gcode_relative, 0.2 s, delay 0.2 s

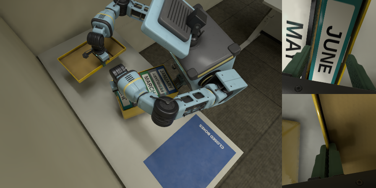R 533 -241 203, 0 0 -100, 37 -93 0, 3. L 487 -17 172, 0 0 -100, 100 -2 0, 65. Base. Camera 566 438 1022, -19 -42 -89, -92 39 1

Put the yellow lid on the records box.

T1 G91 G1 X-5.7 Y-3.7 Z13.7 A0.1 B0.0 C11.3 S0.2
T2 G91 G1 X2.5 Y0.5 Z30.8 A-3.3 B-2.9 C-3.1 S65.1
